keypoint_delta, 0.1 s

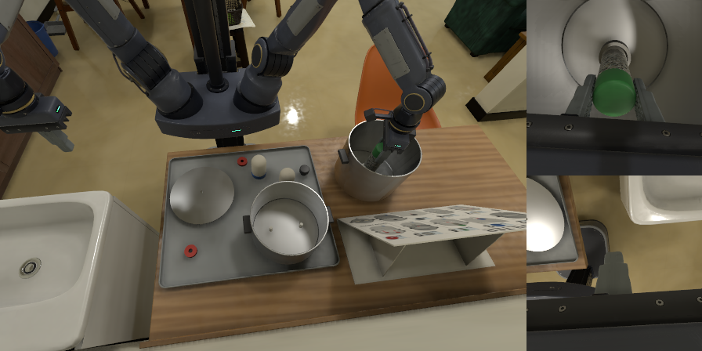R -447 444 338, 0 100 0, -99 0 -11, 0. L 360 596 431, 0 100 0, 25 0 97, 43. Base. Camera 735, 1 86 51, 100 -1 0

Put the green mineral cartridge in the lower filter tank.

R500500500505500500496500499 L499512500499500492502500507 B500500500
